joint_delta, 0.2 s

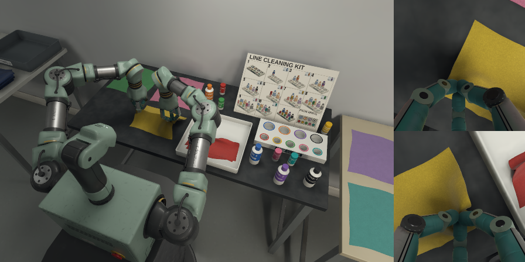R joints 103 -3 -101 62 -111 108 2, 557 53 74, 3 -7 -100, -89 -46 0, 0, tips 0 -9 145, 5 4 143, -6 5 143. L joints 112 34 -114 86 -105 97 -15, 566 231 75, 4 7 -100, 84 -54 0, 1, tips 0 3 147, 5 -6 148, -12 -8 146. Torso joints 241. Base. Camera -173 -342 946, 61 22 -76, 35 -94 0

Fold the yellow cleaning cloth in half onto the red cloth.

R531492500466523533446501t500511494i488491491m511492492 L534490495479517544470509t500484490i478516483m517511489 B500500500
